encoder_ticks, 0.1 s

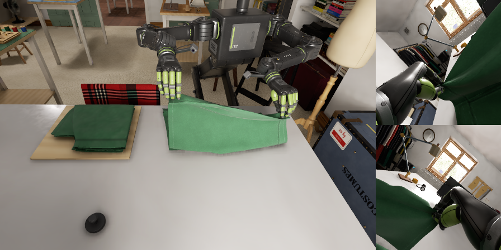R joints 93 81 -79 92 -119 35 -150, 594 -505 246, 58 -7 -81, 81 -9 59, 0, tips 18 34 123, 21 48 125, 4 45 124, -12 47 122, -27 49 109. L joints 88 1 -95 78 16 -75 90, 642 -96 134, 58 -1 -81, -81 2 -58, 1, tips 16 -36 125, 22 -52 126, 5 -53 127, -13 -47 122, -28 -49 109. Torso joints 263. Base. Camera 1149 -636 618, -72 23 -66, 27 96 3
3104,2969,1144,3092,693,2444,344,0,18,34,123,21,48,125,4,45,124,-12,47,122,-27,49,109,3051,2059,970,2934,2226,1196,3077,1,16,-36,125,22,-52,126,5,-53,127,-13,-47,122,-28,-49,109,263,0,0,2048

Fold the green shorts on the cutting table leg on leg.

3088,3016,1143,3153,656,2428,388,0,20,65,108,18,27,115,5,37,119,-12,47,122,-28,49,109,3057,2065,952,2965,2217,1176,3101,0,20,-73,105,18,-29,115,5,-40,120,-13,-47,122,-28,-49,109,260,0,0,2048
